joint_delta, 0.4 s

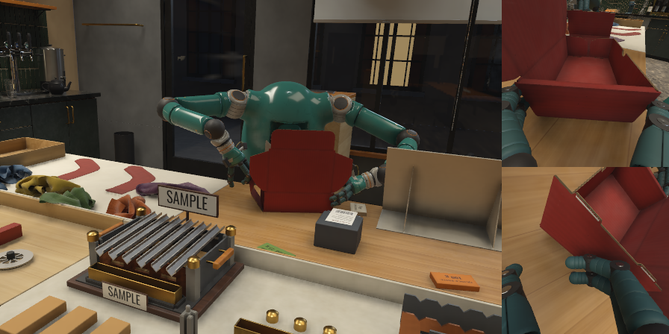R joints 81 79 -60 105 115 -62 -10, 487 -182 82, -3 56 -83, 68 62 39, 64, tips 0 -96 132, 12 -16 125, -12 -14 125. L joints 60 67 -52 97 146 -45 0, 486 100 46, 3 -94 -34, -100 -3 0, 126, tips 0 89 136, 12 -87 138, -12 -86 139. Torso joints 403. Base. Camera 1897 -265 530, -96 6 -26, 5 100 4

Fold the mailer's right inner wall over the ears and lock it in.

R555454480521434483433503t500500500i500506500m500500500 L500501501504500504501500t500479510i500517507m500517507 T499 B500500500
